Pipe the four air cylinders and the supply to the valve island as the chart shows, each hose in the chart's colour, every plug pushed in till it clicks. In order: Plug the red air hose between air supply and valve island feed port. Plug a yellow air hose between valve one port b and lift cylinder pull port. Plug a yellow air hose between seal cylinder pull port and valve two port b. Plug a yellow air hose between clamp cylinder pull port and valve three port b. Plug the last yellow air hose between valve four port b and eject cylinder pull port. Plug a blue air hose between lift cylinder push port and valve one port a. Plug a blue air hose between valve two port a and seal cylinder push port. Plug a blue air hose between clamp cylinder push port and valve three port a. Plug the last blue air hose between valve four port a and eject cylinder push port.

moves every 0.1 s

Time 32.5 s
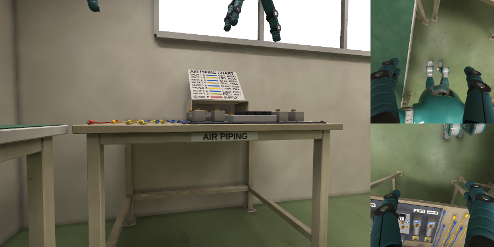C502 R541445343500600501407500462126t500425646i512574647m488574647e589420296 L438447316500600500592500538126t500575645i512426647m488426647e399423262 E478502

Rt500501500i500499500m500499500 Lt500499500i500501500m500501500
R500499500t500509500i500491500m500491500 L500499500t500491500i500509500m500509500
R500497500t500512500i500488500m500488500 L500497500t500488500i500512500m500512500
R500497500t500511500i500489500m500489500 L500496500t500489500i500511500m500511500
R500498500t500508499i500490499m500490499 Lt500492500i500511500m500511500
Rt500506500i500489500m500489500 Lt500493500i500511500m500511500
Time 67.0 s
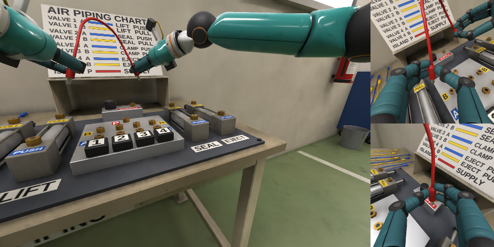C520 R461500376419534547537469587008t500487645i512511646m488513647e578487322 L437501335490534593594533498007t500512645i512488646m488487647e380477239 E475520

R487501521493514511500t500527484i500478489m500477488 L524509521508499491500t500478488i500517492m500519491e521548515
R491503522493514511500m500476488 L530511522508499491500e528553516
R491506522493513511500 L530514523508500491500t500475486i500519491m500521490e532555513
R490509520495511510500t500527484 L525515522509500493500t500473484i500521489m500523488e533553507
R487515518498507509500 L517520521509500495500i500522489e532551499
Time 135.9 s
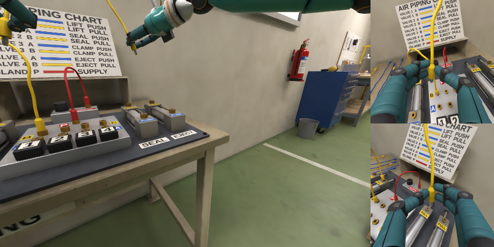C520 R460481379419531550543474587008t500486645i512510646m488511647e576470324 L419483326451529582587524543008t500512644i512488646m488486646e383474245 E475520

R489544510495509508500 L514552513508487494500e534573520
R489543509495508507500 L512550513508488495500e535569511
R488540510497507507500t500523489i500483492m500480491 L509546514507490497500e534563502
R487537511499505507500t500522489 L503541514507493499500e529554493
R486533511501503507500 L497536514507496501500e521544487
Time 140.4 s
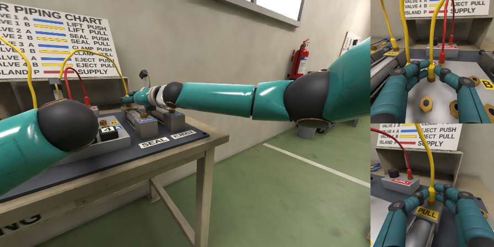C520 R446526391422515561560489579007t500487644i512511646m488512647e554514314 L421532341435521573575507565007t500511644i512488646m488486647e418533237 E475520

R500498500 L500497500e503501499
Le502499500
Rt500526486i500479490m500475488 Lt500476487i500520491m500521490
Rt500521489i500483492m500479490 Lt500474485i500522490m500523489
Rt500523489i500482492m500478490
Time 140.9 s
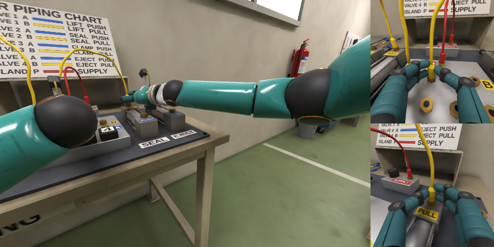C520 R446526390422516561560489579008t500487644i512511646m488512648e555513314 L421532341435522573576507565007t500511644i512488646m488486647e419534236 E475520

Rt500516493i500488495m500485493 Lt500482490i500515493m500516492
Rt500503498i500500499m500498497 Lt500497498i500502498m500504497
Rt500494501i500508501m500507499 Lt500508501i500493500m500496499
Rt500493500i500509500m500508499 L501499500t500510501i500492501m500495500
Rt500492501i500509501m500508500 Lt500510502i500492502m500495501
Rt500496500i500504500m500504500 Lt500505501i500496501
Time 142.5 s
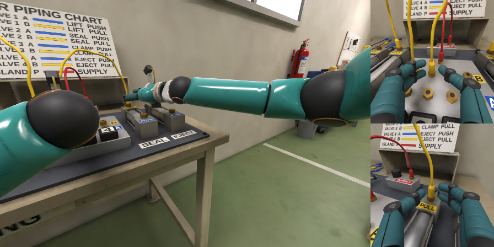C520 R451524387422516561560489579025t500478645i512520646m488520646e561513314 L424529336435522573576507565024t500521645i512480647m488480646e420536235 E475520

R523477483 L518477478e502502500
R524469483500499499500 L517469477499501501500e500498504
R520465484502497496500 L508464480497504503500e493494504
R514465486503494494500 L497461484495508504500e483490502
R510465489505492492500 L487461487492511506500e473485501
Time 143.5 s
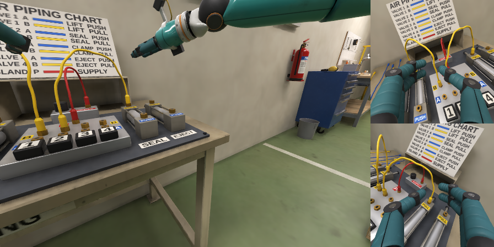C520 R466489374416528546537467587025t500478645i512520646m488520646e585469321 L419491320458530585589532533024t500521645i512480647m488480646e398521235 E475520

R507467493505491489500 L480461490491514507500e470468498
R508467494506491489500 L480462491491514507500e473467497
R507465493506491489500e503470492 L480461491490514507500e475465496
R506465492505491489500 L480462491490514507500e477465496
R505473492504492491500 L484469492492512506500
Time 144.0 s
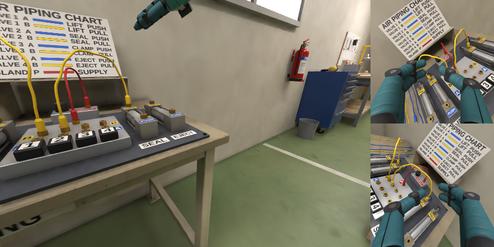C520 R470471370416541536515453587025t500478645i512520646m488520646e586448317 L409471315476541588588547502024t500521645i512480647m488480646e384503233 E475520

R503479494504493494500 L489477494494509504500
R501488497502496496500 L494487497497505502500
L498496499499502501500
L500500500
R500500500
hold
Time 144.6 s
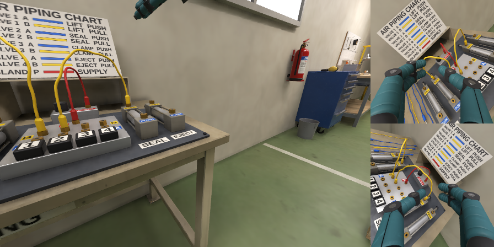C520 R471465368417545532506449586025t500478645i512520646m488520646e586446317 L406465313482545587586551491024t500521645i512480647m488480646e381497233 E475520

B503502504
B508505513
B514508524
B520512534
B525516543
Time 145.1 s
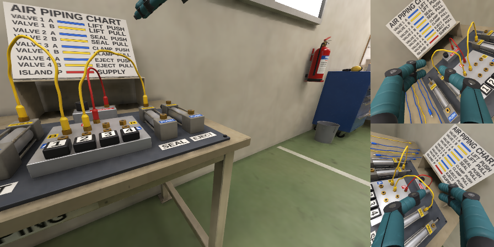C520 R471465368417545532506449586025t500478645i512520646m488520646e589446315 L406465313482545587586551492024t500521645i512480647m488480646e383497234 E475520

B530519551
B534522559
B538525566
B541528571
B543530576
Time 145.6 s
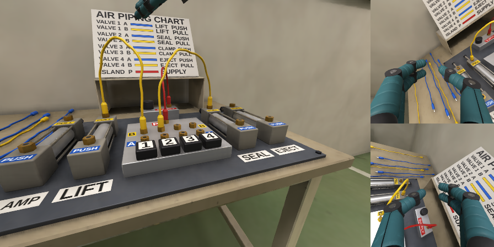C520 R471465368417545532506449586025t500478645i512520646m488520646e586446317 L406465313482545587586551492024t500521645i512480647m488480646e381497233 E475520

B545531579
B546531581
B546531581
B546531580
B545531579
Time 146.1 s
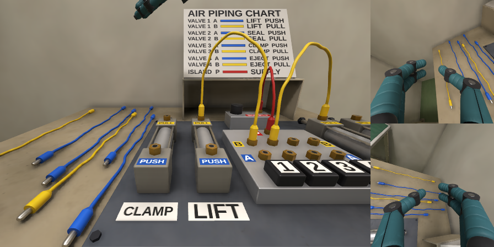C520 R471465368417545532506449586025t500478645i512520646m488520646e586446317 L406465313482545587586551492024t500521645i512480647m488480646e381497233 E475520

B542529575
B540527571
B537525564
B533522557
B529518549
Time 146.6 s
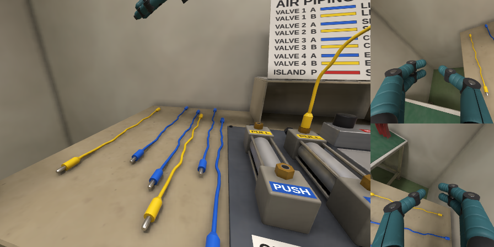C520 R471465368417545532506449586025t500478645i512520646m488520646e590446314 L406465313482545587586551491024t500521645i512480647m488480646e384497234 E475520

B524515541
B518511532
B513507522
B507504511
hold
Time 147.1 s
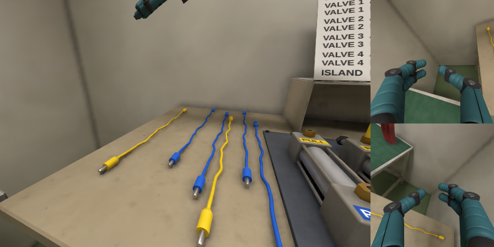C520 R471465368417545532506449586025t500478645i512520646m488520646e586446317 L406465313482545587586551491024t500521645i512480647m488480646e381497233 E475520

hold
hold
hold
hold
hold
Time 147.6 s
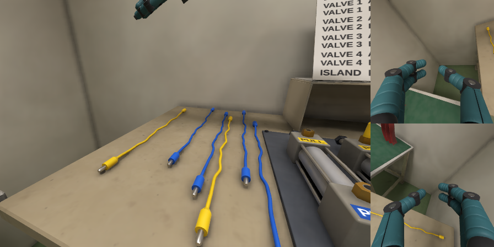C520 R471465368417545532506449586025t500478645i512520646m488520646e586446317 L406465313482545587586551492024t500521645i512480647m488480646e381497233 E475520

hold
R505503501500498498500 L507504498498500500500
R511508504501496495500 L515508497496500499500e499492503
R520515507501494492500 L527514495492500498500e494480503
R526520508502491489500 L536520492489499497500e493470506
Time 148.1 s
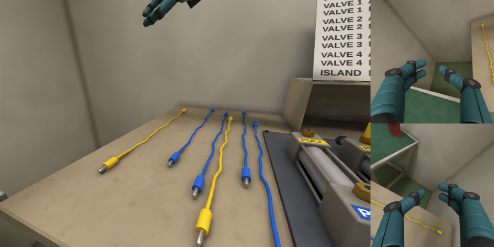C520 R477470370419552527495448585025t500478645i512520646m488520646e588448317 L414470311482553583587548488024t500521645i512480647m488480646e380493234 E475520

R531523510502489487500 L543524490487499497500e497467512
R533524510502488486500 L545525490486500497500e503467517
R533525510502488485500 L546526490486500496500e508468521
R532526510502488485500 L546527490486500496500e512469524
R532526510502488485500 L547527489485500496500e516470526
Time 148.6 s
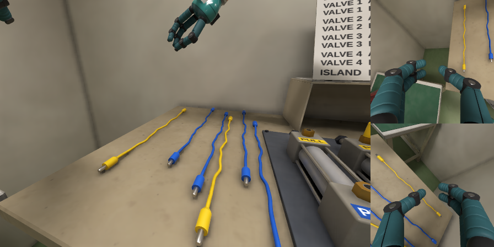C520 R494483374431571513463451579025t500478645i512520646m488520646e589451317 L439484305485572567589540478024t500521645i512480647m488480646e383476244 E475520

R532525511502488485500 L547526489486500496500e520471526
R533526511502488485500 L547526490486499496500e523472526
R533527510502489485500 L546527490485499496500e526474526
R532526510502489485500 L547526490486500496500e528473524
R532526510502488485500 L547526490486500496500e530482524
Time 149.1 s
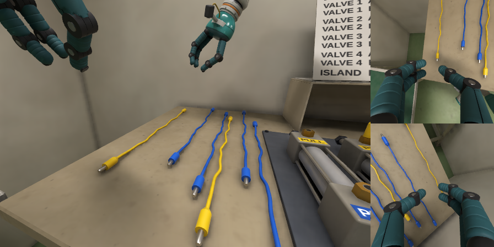C520 R513498380451587502435462566025t500478645i512520646m488520646e586454319 L464499299488588547592528471024t500521645i512480647m488480646e396461258 E475520

R532526510502488485500 L546526490486500496500e534497525
R531527509502488486500 L545527490486500496500e537512525
R532526509502488485500 L546527490486499496500
R532526509502488485500 L546527490486499496500
R531526509502489485500 L546526490486500496500
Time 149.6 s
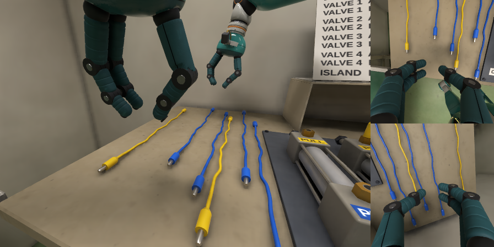C520 R531512384477597497414481548025t500478645i512520646m488520646e582457321 L489513293494597522593514467024t500521645i512480647m488480646e416465271 E475520

R531527509503489486500 L545528490486500496500
R527529509504490487500 L539530491487499497500
R523532509504492488500 L531532491488499499500
R515534508505495492500 L518534492490500500500
R508534506507498495500e503508501 L508534493492500501500
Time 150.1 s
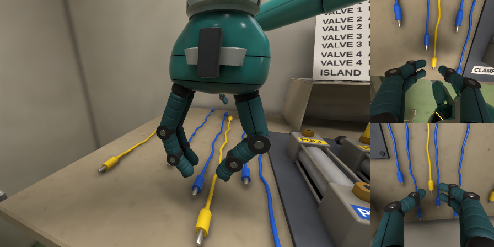C520 R543529389497600502406496535025t500478645i512520646m488520646e580462322 L505531287495600500594504466024t500521645i512480647m488480646e433477275 E475520

R504526504506499497500 L502527495494500501500
R502517503504500498500 L499518497496500501500
R501509502502500499500 L499509498
R499503500
hold
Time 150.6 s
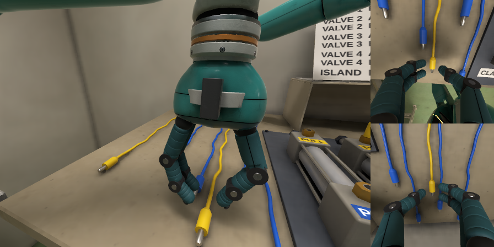C520 R544535390499600507406497534025t500478645i512520646m488520646e581464322 L505537286494600495594504466024t500521645i512480647m488480646e435482275 E475520

hold
hold
R500510500502501507500 L500509500
R500518499504501512500 L500518499
R501519499503501509500 L500518499
R500512500502500504500 L500512500e499503499
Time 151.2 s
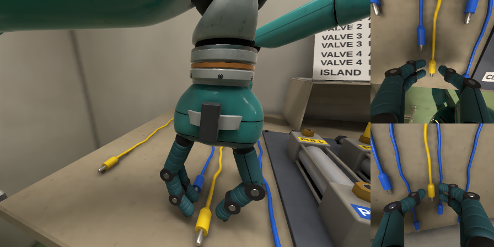C520 R544540390489599511407486534025t500479645i512520646m488520646e586467320 L505542286494600494594504466024t500521645i512480647m488480646e434486274 E475520

R499508500 L499511500
R500504500 L499510501
R504502498 L500506500
R507501497
Lt500500501
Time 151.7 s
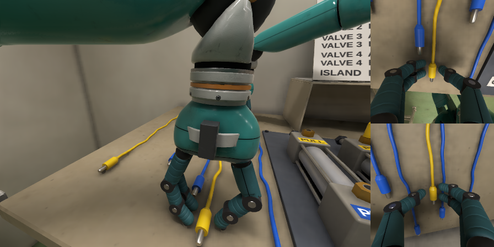C520 R545543390488598512407484534025t500479645i512520646m488520646e588468320 L505546286494600495594504466024t500521645i512480646m488480646e435487274 E475520

R500500500499500499500
R497502501497500493500 Lt500501501
R497504502496500489500
R498504501497500491500
Lt500502501
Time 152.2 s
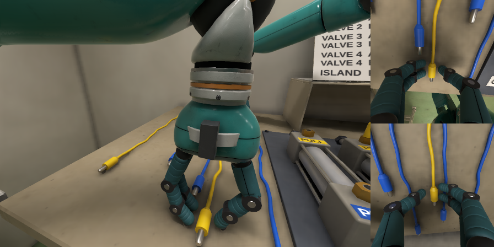C520 R545544390498600508406495535024t500479645i512520646m488520646e581469322 L505546286495600495594503466023t500520645i512480646m488480646e434487274 E475520

R501501500
Rt500500501 Lt500502501
hold
Rt500503500i500496500m500496500 Lt500497501i500504500m500504500
Rt500505500i500495500 Lt500496500i500505500
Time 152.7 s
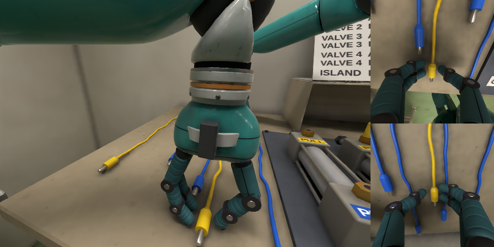C520 R545544390499600508406497535023t500480646i512520646m488520646e581469323 L505546286495600495594503466022t500520646i512480646m488481646e434487274 E475520

Rt500505500m500495500 Lt500495500m500504500
Rt500505500i500495500m500495500 Lt500494500i500505500m500505500
Rt500505500i500495500m500495500 Lt500495500i500505500
Rt500505500i500495500m500495500 Lt500495500i500505500m500505500
Rt500499500i500495500m500501500 Lt500500499i500505500m500499500
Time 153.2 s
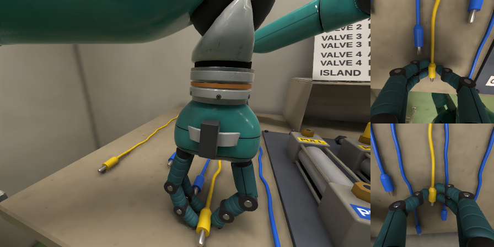C520 R545544390500600508406497535011t500485646i512513647m488515647e581469323 L505546286495600495594503466012t500515646i512487647m488485647e434487274 E475520

Rt500506497i500496498m500495498 Lt500488495i500508497m500508497
Rt500517491i500488494m500486494 Lt500478488i500515492m500517492
Rt500528485i500481490m500478490 Lt500469483i500521489m500524489
Rt500527485i500480490m500478490 Lt500471483i500522489m500523489
Rt500520490i500485493m500483493 Lt500472484
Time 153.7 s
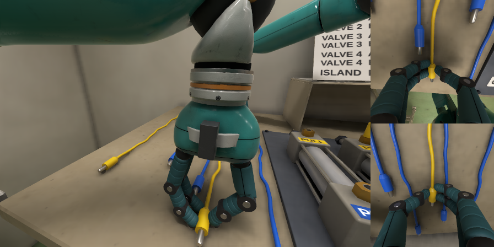C520 R545544390499600508406497535008t500488644i512511646m488513646e581469323 L505546286494600495594504466008t500512644i512488646m488487646e434487274 E475520

hold
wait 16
R500497500499500500500 L500498500501500499500
R499493500497500501500 L500494500503500499500
R497485500495500503500 L498485501506501499500t500474486i500520491m500521491
R495477500493501504500 L494476501508501498500t500480490i500515493m500516493
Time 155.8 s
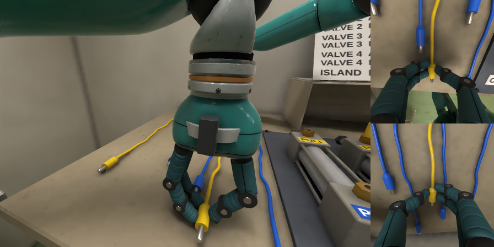C520 R544541390497600503406496535008t500488644i512511646m488513646e580468323 L505543286495600500594504466008t500512644i512488646m488487646e433485274 E475520

R493468500492502506500 L488466502509501499500
R490462499492503507500 L483459503510502500500
R488457499492504508500e486485503 L480455503511502500500
R487456498492504508500 L478453503512502501500
R486455498492505508500 L476453504512502501500t500477488i500518492m500518492e478466494
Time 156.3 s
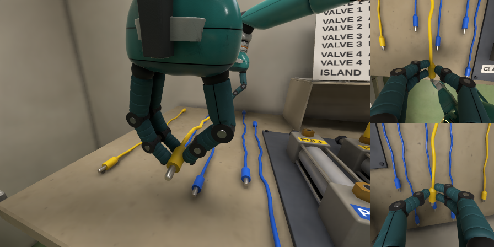C520 R538520389483598490410489541008t500488644i512511646m488513646e573462324 L495521288497598520593510464008t500512645i512488646m488486646e423472273 E475520

R486457497493505509500 L475455505511502502500t500475486i500520490m500521490
R484457497494507510500 L472455506511502502500t500476487i500519491m500520491
R484459495495508510500 L471457507511502502500t500479489i500517492m500517492e474460483
R482459494496509511500 L468459508511501503500e472458479
R481459493497510512500 L467459508512501503500t500480490i500516493m500517493e474467477
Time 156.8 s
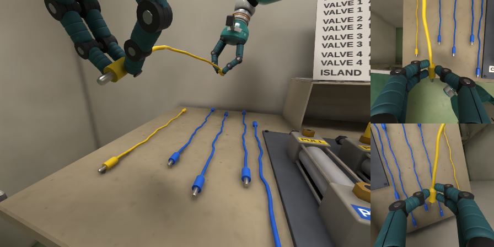C520 R529497386463592484419477554008t500488644i512511646m488513646e569455324 L480497292494591540591521464008t500512645i512488646m488486646e409452265 E475520

R481461493497510512500 L467460509512501503500i500515493m500516493
R481459493497510512500 L467460510512501503500
R481461493496510512500 L467461509511500503500
R481461493497510512500e512490495 L467461508511500504500
R483463493497509511500e512489493 L469464508511501504500
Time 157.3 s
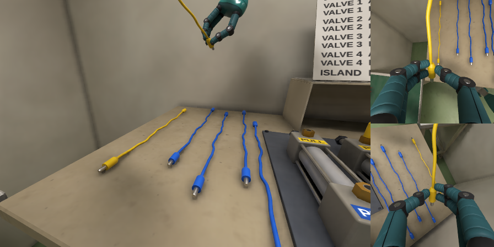C520 R519478383444582487435466568008t500488644i512511646m488513646e576450322 L464478297491582557589532468008t500512645i512488646m488486646e395443252 E475520

R485467494497508510500 L473468507510501503500
R488476496498506507500 L479476506507500502500
R492486498499504505500 L487485504504500501500
R497493499 L494493502
L498497501501500500500
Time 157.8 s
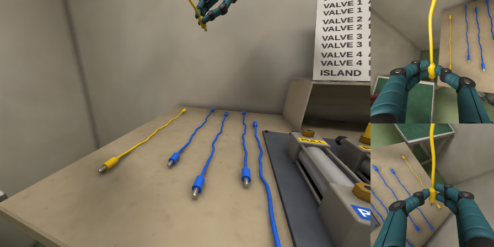C520 R513464380432573492449461576008t500488644i512511646m488513646e579447320 L452464300489573568588539472008t500512645i512488646m488486646e388440243 E475520

hold
hold
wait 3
R500501501
hold
hold
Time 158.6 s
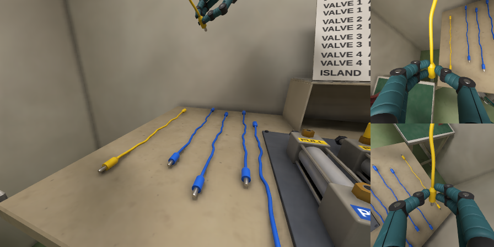C520 R513464381432572492449461576008t500488644i512511646m488513646e578447320 L452464300489573568588539472008t500512645i512488646m488486646e388440243 E475520

hold
B498500497
B494500490
L501500499 B487501479
B480502467
B474503456
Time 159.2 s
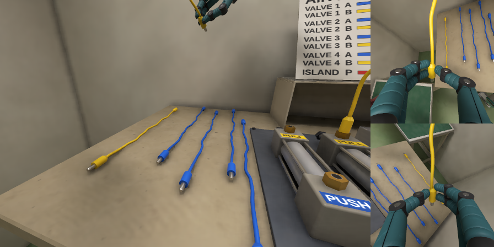C520 R513465381432573491449461576008t500488644i512511646m488513646e581447317 L452464300489573568588539472008t500512645i512488646m488486646e390440243 E475520

B469504447
B464504439
B460505432
B456506426
B455506424
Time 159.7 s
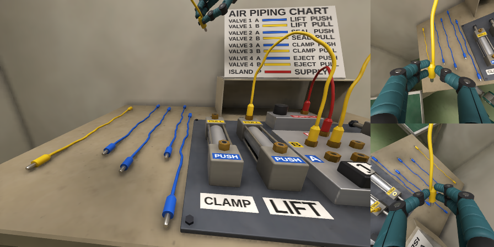C520 R513465381432572491449461576008t500488644i512511646m488513646e578447320 L453464300489573568588539472008t500512645i512488646m488486646e388440243 E475520

B454506421
B453507421
R499500500 B454507422
L499500499501500500500 B456506426
L499500500 B459505430
